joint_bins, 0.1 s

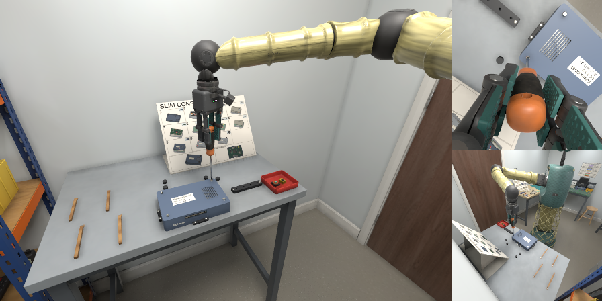R joints 109 55 68 100 98 83 -133, 763 -339 219, 2 -2 -100, 7 100 -2, 30. Torso joints 665. Base. Camera 329 110 472, 57 -70 -44, -77 -63 1

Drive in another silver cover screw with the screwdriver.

130 127 125 128 129 128 168 49 128 128 128 128
